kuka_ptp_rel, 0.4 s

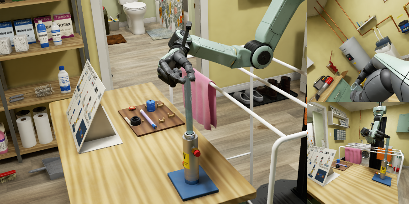R joints 1 24 90 66 -72 22, 689 237 396, -16 95 -28, 99 17 0, 5, tips 20 40 148, 21 74 150, 8 54 76, -14 52 67. Torso joints 775. Camera 1108 1253 830, -26 -87 -42, -94 32 -8

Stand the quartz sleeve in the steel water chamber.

PTP_REL {A1 0.02, A2 -0.43, A3 -0.80, A4 0.39, A5 0.49, A6 -1.18}
GRIP(0.0)
